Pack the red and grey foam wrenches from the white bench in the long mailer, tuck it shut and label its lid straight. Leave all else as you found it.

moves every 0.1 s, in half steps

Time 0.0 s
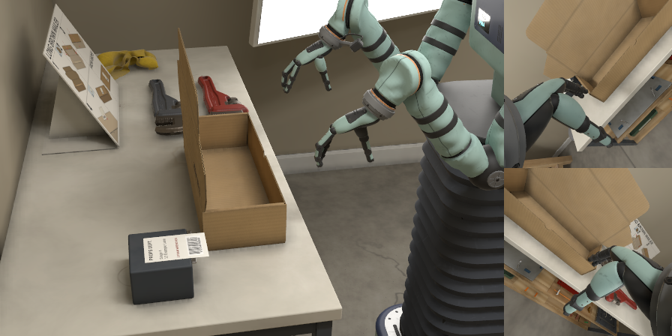C529 R534657627500600500400500492081t513490603i518589604m503590605e606664651 L547659544500600500600500508081t513510603i518411604m503410605e621667550

R502498502 L502496502
R502504500e490506520 L502504500e501506473
R502518500e475520550 L500520500e503522430
R500534502e463534569 L500536500e500532406
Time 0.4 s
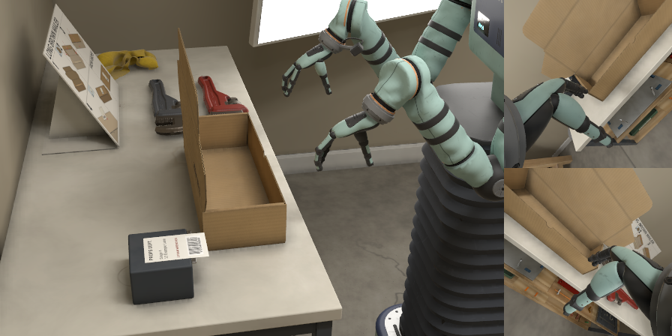C529 R534661627500600500400500492081t513490603i518589604m503590605e604666656 L547663544500600500600500508081t513510603i518411604m503410605e622669543

R500544502e458536576 L500544500e499534402
R500544500e456530576 L502542502e497534435
R502534500e456524566 L502534502e491540477
R503518504e467522531 L502518502e486536501
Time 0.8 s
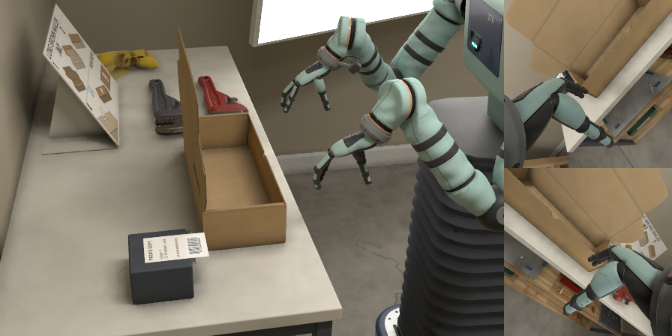C529 R534670627500600501400500492081t513490603i518589604m503590605e595673672 L547672544500600500600500508081t513510603i518411604m503410605e621678529

R503500504e487512507 L504500501
hold
hold
hold
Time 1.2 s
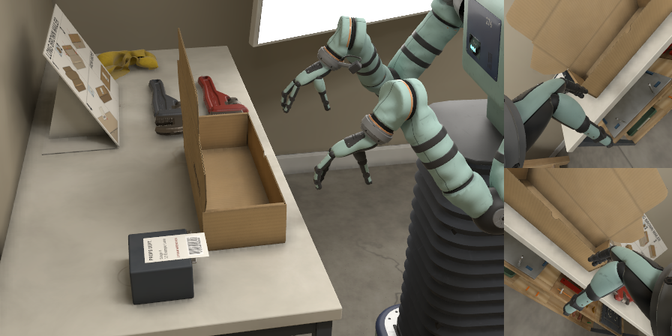C529 R534670627500600500400500492081t513490603i518589604m503590605e593674673 L548672544500600500600500508081t513510603i518411604m503410605e620680530

hold
B502499501
B510494506
B523486515
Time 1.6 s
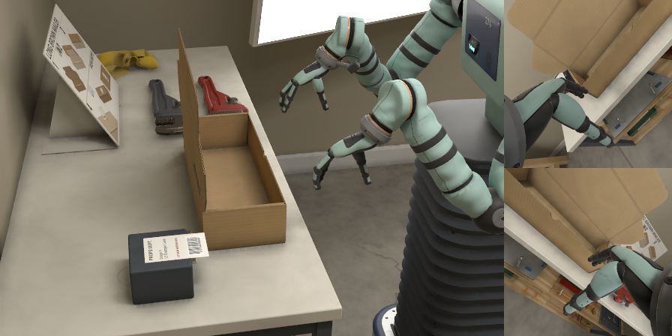C529 R532669627500600500400500490081t513490603i518589604m503590605e591674674 L546672543500600500600500509081t513510603i518411604m503410605e619680531

B535479522
B541476525
B540476524
B533480520
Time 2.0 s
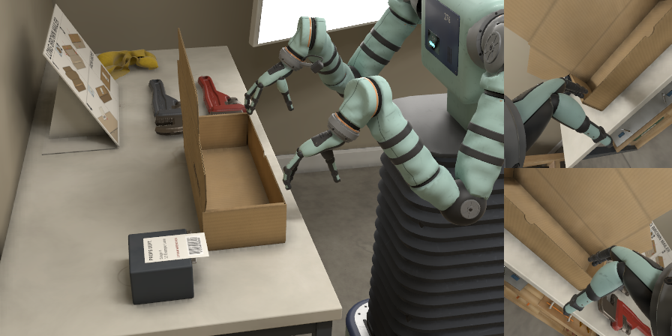C529 R512671628501600500401501484081t513490603i518589604m503590605e569674678 L532672546501600500599499516081t513510603i518411604m503410605e607680537

B521488513
hold
hold
hold
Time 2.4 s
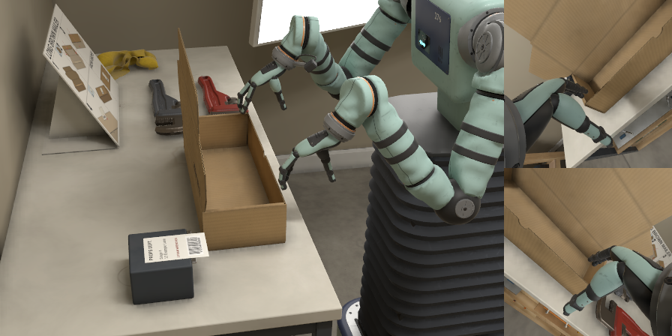C529 R509670626500600500402500482081t513490603i518589604m503590605e562674678 L531672545500600500598500518081t513510603i518411604m503410605e604680539

hold
hold
hold
hold
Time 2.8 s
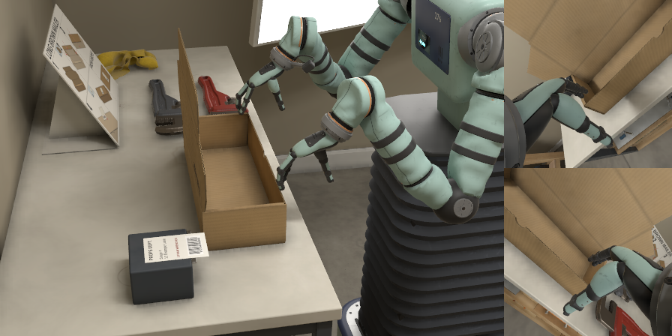C529 R507671627500600500402500482081t513490603i518589604m503590605e562674678 L529672545500600500598500518081t513510603i518411604m503410605e603680538

hold
hold
hold
R497496525 L500482500
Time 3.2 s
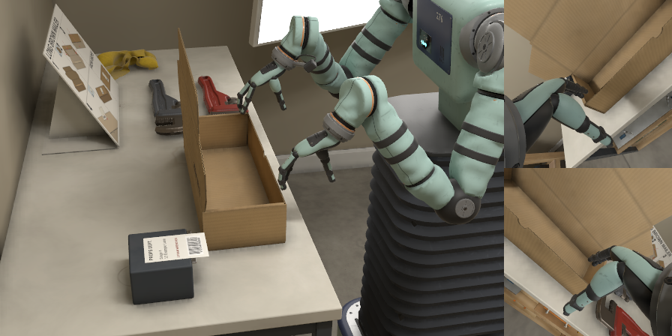C529 R508670627500600500402500482081t513490603i518589604m503590605e562674678 L530672545500600500598500518081t513510603i518411604m503410605e603680539

R492494551 L499464496502500500500e472490493
R488494572 L495456483509500502500e472482471
R486492586 L491456465517500503500e476480462
R485492599 L488458447523500504500e484472442
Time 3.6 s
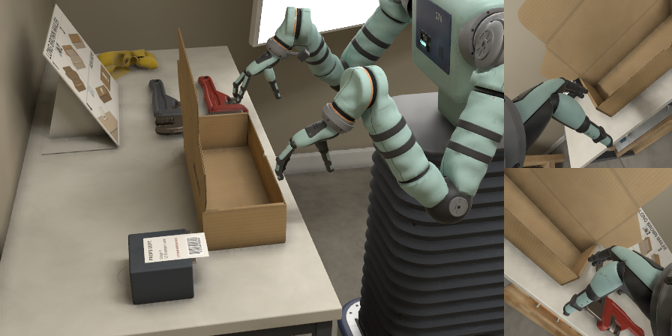C529 R505669644500600500402500482081t513490603i518589604m503590605e564674689 L528663540499600509598500518081t513510603i518411604m503410605e598677534

R481494610 L483456436528500507500e489468435
R473502613500498502500 L480454429534500508500e486470448
R463512613 L479454423536500507500e482470461
R454524609 L479456423534498508500e479470467
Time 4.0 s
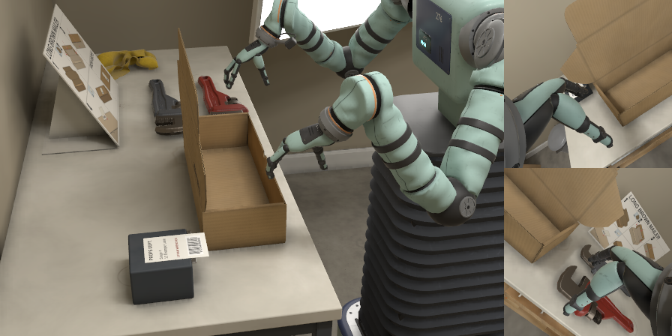C529 R497671669500600499402500481081t513490603i518589604m503590605e569671706 L523653524494594535598500518081t513510603i518411604m503410605e595669521

R451534603 L481458426532498506500e478470472
R450538598 L483462434530500506500
R451536593 L484466442528500507500
R459532583e498492513 L488472451523498504500
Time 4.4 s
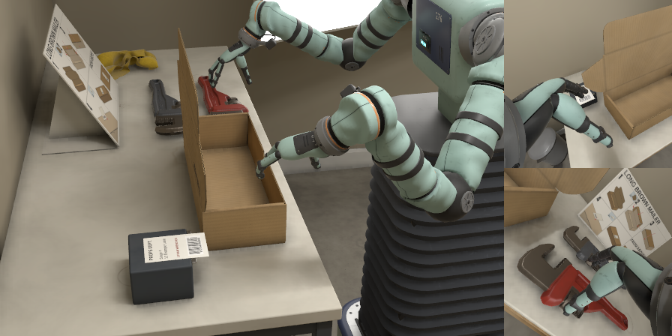C529 R486680691500600499402500481081t513490603i518589604m503590605e572668714 L518645510491583555598500517081t513510603i518411604m503410605e591662514

R465526572 L490476459517498503500
R472520554 L492480469513498504500
R481514538 L496486478511500504500
R492508522 L500492488
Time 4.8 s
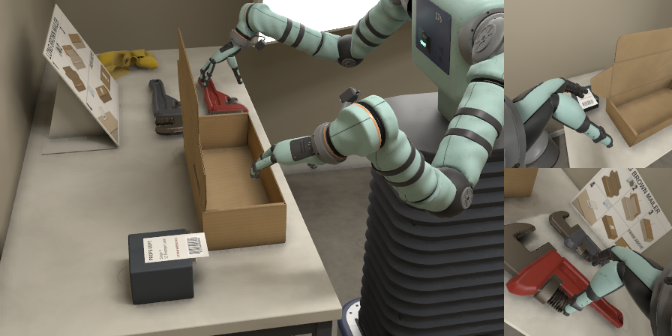C529 R480684702500600499402500481081t513490603i518589604m503590605e571666716 L516642504489576563598500517081t513510603i518411604m503410605e589658511

Le491500506
L502496500
hold
hold
hold
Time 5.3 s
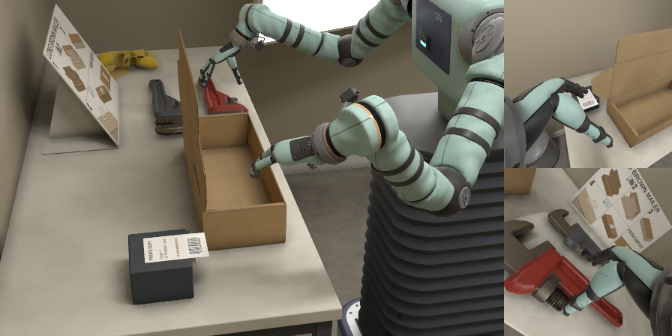C529 R480684702500600500402499481081t513490603i518589604m503590605e571666716 L516642504489577563598500518081t513510603i518411604m503410605e588658511

R502496500
R502494500 L504496501
hold
R502496500
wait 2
Rt500499500i500501500
Rt500494498i500507497m500504498
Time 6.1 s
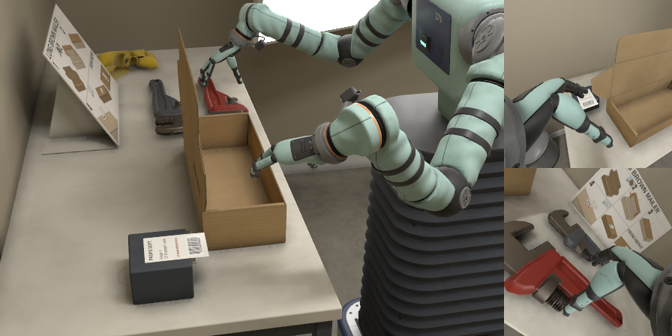C529 R480684702500600500402500481081t513489603i518589604m503590605e570666716 L517642504489577563598500518081t513510603i518411604m503410605e588658511

Rt498487493i500515492m500511494
Rt499483489i500518488m500516490
Rt500485488i500515488m500516488
Ri500507493m500511491
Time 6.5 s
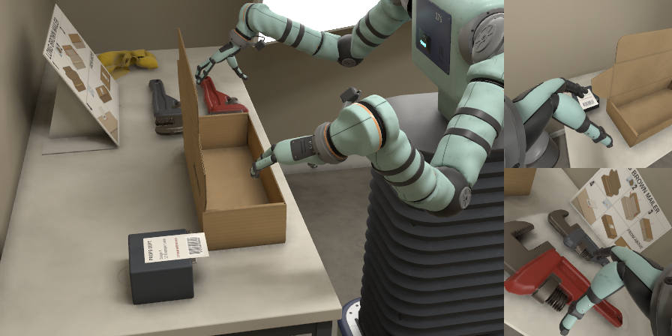C529 R480684702500600500402499481081t512471592i518607594m503607594e570666716 L517642504489577563598500518081t513510603i518411604m503410605e588658511

Ri500505494
Rt501498498i500503497
Ri500502498
R502508500t500504504i500494505m500495504
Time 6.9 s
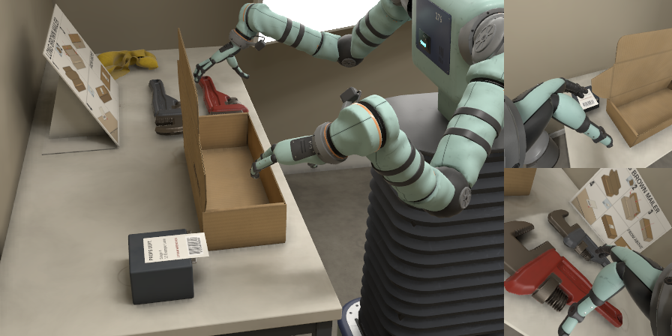C529 R480684702499600500402499481081t513469589i518610590m503610591e570666716 L517642504489577563598500518081t513510603i518411604m503410605e588658511

R502530500i500494505
R504546497t500509507i500490507m500491507
R504554497502500498500t500510507i500490507m500488509
R502550498i500494504
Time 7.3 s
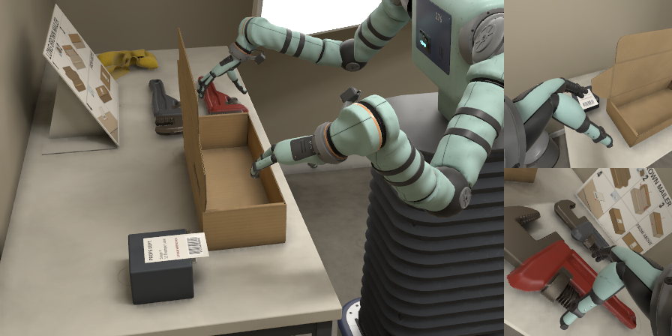C529 R480695701501600500402501481081t513479597i518599599m503599600e573668714 L517642504489577563598500518081t513510603i518411604m503410605e588658511

R502538500t500506503i500494503m500494503
R504524499t500503502i500498501m500499500
Rt500501500i500493503m500496501
Rt500495497i500499501m500499501
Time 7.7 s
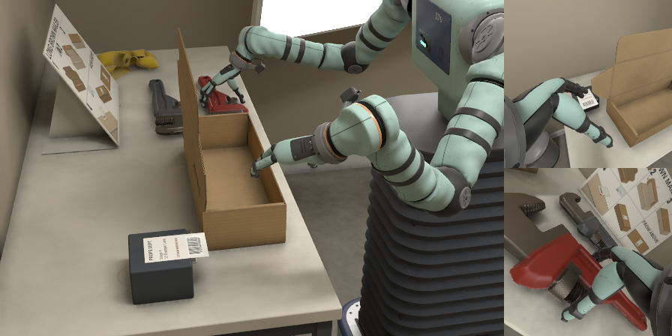C529 R480700701501600500402501481081t513483600i518593601m503594602e574670713 L517642504489577563598500518081t513510603i518411604m503410605e588658511

Rt500501500i500501500
Rt500503502m500496503
Rt500504502
Rt500502501m500494502
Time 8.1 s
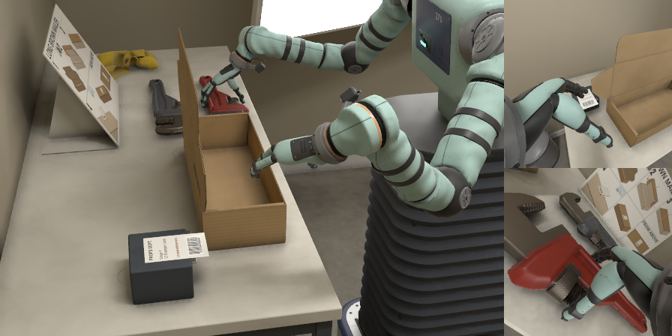C529 R480700701501600500402501481081t513484600i518595601m503592605e574670713 L517642504489577563598500518081t513510603i518411604m503410605e588658511

Rt500505502m500500499
Rt500505503
Rt500505502i500496501m500498500
Rt500517503i500487504m500492502
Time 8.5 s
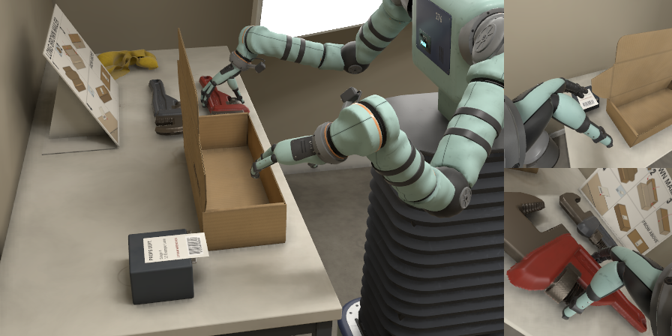C529 R480700701501600501402501481081t512486602i518594601m503592604e574670713 L517642504489577563598500518081t513510603i518411604m503410605e588658511

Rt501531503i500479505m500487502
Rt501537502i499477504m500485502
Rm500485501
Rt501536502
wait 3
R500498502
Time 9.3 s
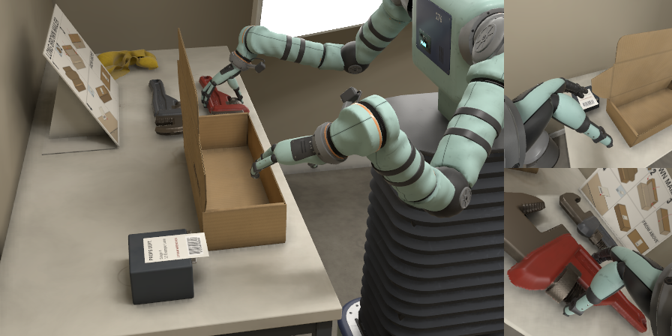C529 R480700701501600500402501481081t512489603i517590603m503589605e574670713 L517642504489577563598500518081t513510603i518411604m503410605e588658511

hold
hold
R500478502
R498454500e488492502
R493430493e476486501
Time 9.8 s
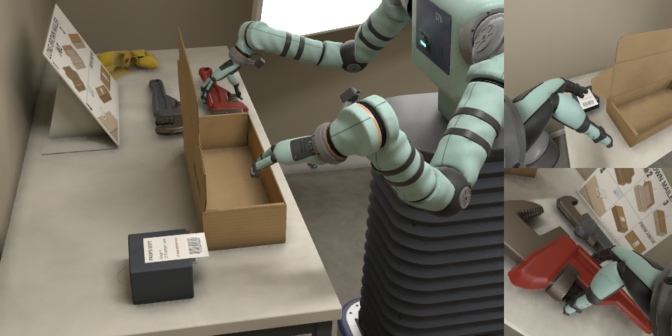C529 R480695701501600501402501481076t513497605i517586604m503586605e573669713 L516642504489577563598500518081t513510603i518411604m503410605e588658511

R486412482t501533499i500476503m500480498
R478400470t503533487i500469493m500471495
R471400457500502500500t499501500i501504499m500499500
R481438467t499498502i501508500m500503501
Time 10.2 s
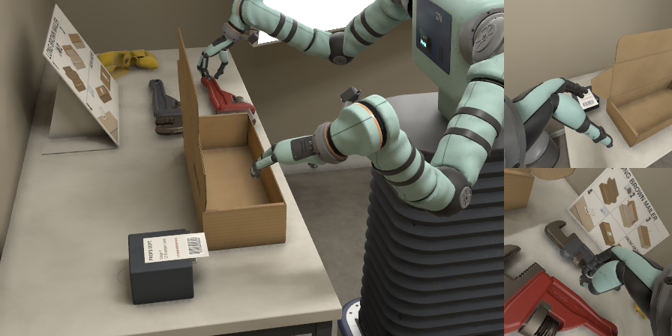C529 R476677696500600501402501481006t514537600i517553604m503559603e562662713 L517642504489577563598500518081t513510603i518411604m503410605e588658511

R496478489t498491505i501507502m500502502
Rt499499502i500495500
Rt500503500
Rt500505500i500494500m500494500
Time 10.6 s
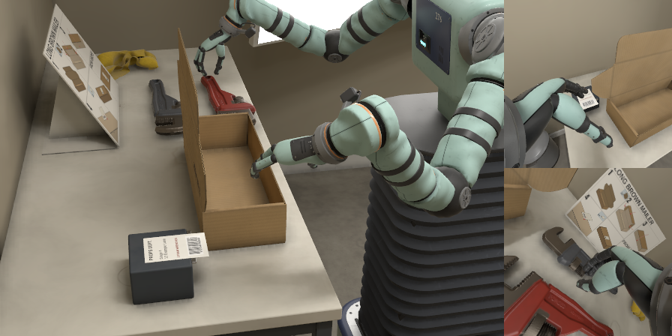C529 R474672693501600500402501482018t513530605i517560606m503562606e560661713 L517642504489577563598500518081t513510603i518411604m503410605e588658511

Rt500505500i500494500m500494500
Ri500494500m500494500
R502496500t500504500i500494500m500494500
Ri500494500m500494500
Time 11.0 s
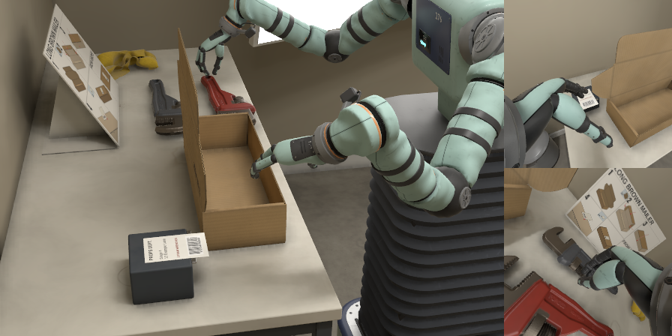C529 R474672693501600501402501482008t513534605i517554606m503556606e560661713 L517642504489577563598500518081t513510603i518411604m503410605e588658511

Ri500494500m500494500
Rt500492500i500501500m500499500
Rt500488500i500508500m500507500
Rt500483500i500511500m500513500
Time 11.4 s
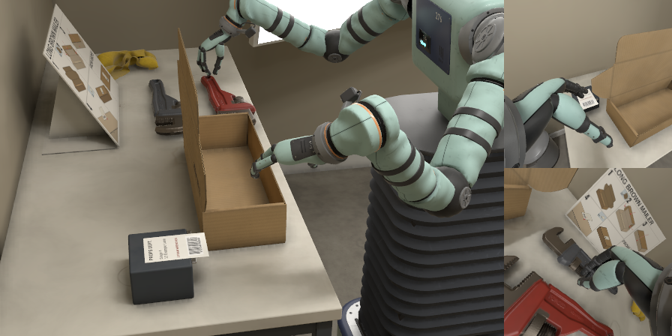C529 R474672693501600500402501482009t513531605i517552606m503552606e560661713 L517642504489577563598500518081t513510603i518411604m503410605e588658511

Rt500480500i500513500m500517500
Rt500480500i500516500m500518500
Rt500479500i500519500
Rt500480499i500521499m500517499
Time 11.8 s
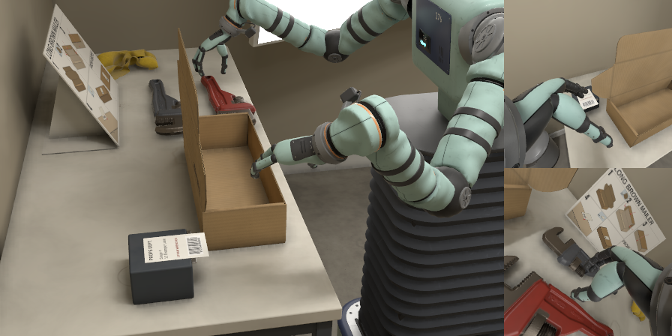C529 R474672693501600500402501482052t513507605i518571606m503573606e560661713 L517642504489577563598500518081t513510603i518411604m503410605e588658511

Rt500484499i500514499m500519499
Rt500483495i500515495m500519496
Rt500483493i500518491m500519492
Rt500482490i500518490m500515491
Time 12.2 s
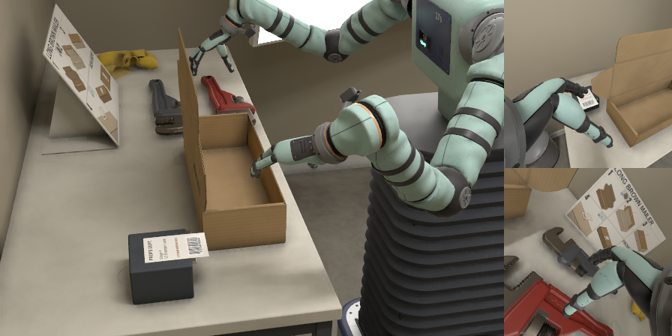C529 R474672693501600500402501482081t513485601i518593602m503595602e560661713 L517642504489577563598500518081t513510603i518411604m503410605e588658511

Rt499484488i500516489m500514490
Rt499490492i500511492
Rt499494495m501506495
R502500502t501500499i500497502m501497502
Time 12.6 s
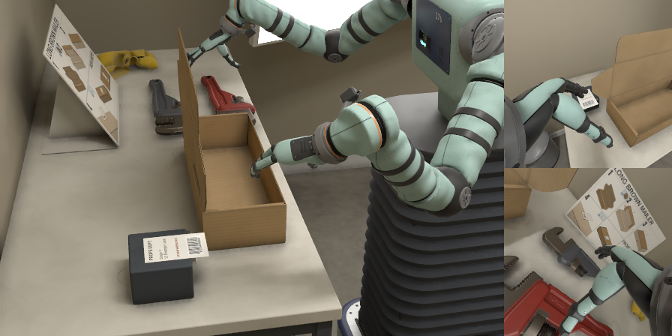C529 R474672693501600500402501482081t512470591i518609591m503609592e560661713 L517642504489577563598500518081t513510603i518411604m503410605e588658511

R512512510500498500500t501503503i500494505m500495504
R524528520m500495504
R532540526500496500500i500495503m500495503
R537548531498494500500t500502501i500497502m500497502
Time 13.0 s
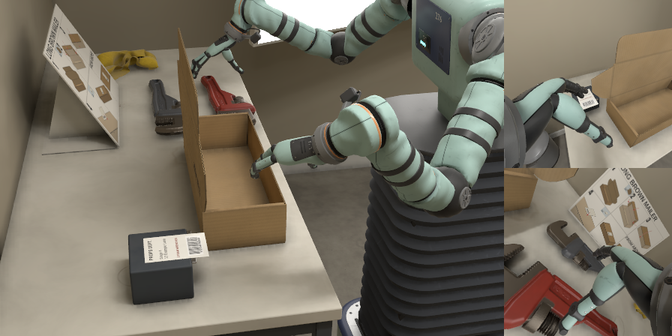C529 R478679697501600501402501480081t513473594i518603596m504604596e566664715 L517642504489577563598500518081t513510603i518411604m503410605e588658511

R537554531498494502500t500503501
R532558526500496502500t500505503i500497502m500497502
R520558517500498500500t500509506i500495503m500496503
R507558507t500508505i500495503m500496503
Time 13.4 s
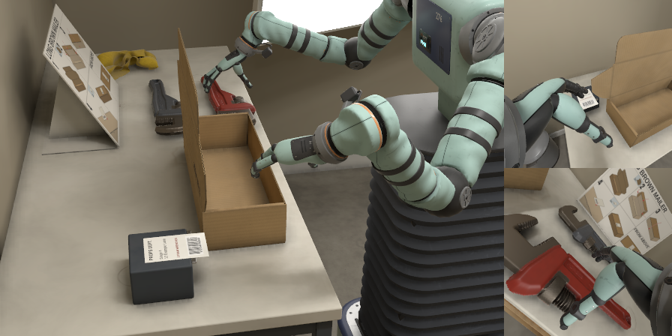C529 R484692702500600500403500477081t513478597i518599598m504600599e576668716 L517642504489577563598500518081t513510603i518411604m503410605e588658511

R502550502t500501501i500496503m500496503e509516482
R502536500t500499500e505512483
R502518500t500501500e502506491
Ri500498501
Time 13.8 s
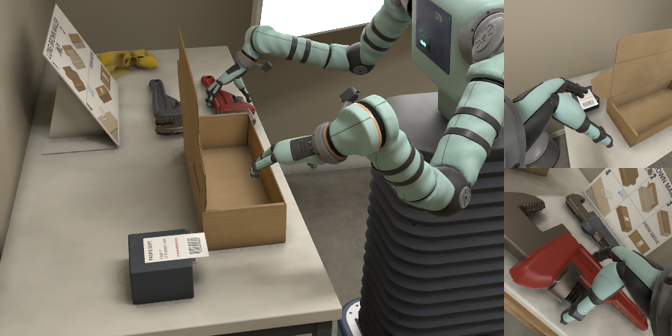C529 R484700703500600500403500477081t513481599i517595601m504596602e578671714 L516642504489577563598500518081t513510603i518411604m503410605e588658511

Rt500507502i500494502m500496501
Rt500513504i500488504m500493502
Rt501523505i500483504m500490502
Rt501532504i500477504m500488502
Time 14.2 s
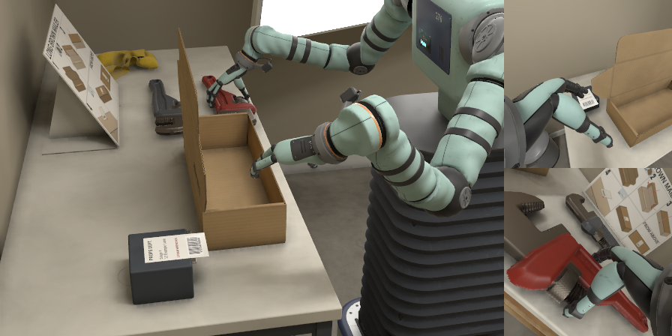C529 R484700703500600500403500477081t513488601i518591603m504591603e578671714 L517642504489577563598500518081t513510603i518411604m503410605e588658511

hold
Rt501533503i499476504m500489502
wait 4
R502486500
R502470500
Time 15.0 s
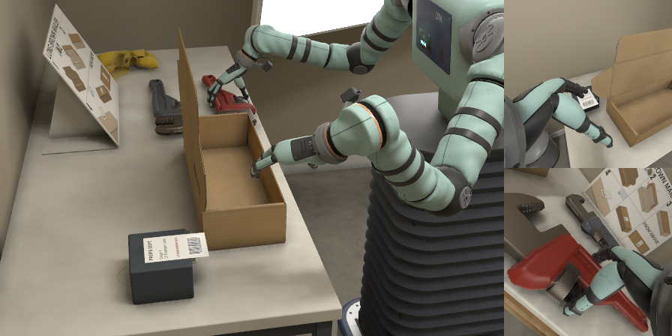C529 R484699702500600500403500477081t513489603i517591603m504590604e578670714 L517642504489577563598500518081t513510603i518411604m503410605e588658511

R498454498
R493442495
R485432487500502500500
R476426480500504500500i499474504m500488501
